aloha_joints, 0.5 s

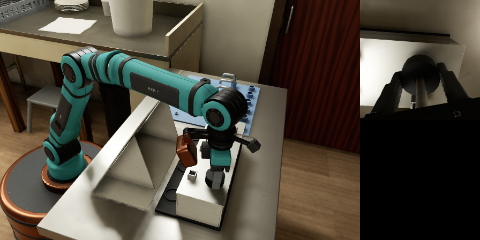R joints 21 25 62 0 93 143, 848 -296 142, 0 1 -100, 28 -96 -1, 52. Base. Camera 914 -887 748, -23 78 -58, 95 31 3
[0.361, 0.436, 1.088, 0.005, 1.615, 2.493, 0.48, 0.000, 0.000, 0.000]

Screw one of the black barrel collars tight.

[0.362, 0.436, 1.091, 0.006, 1.614, 2.648, 0.58, 0.000, 0.000, 0.000]
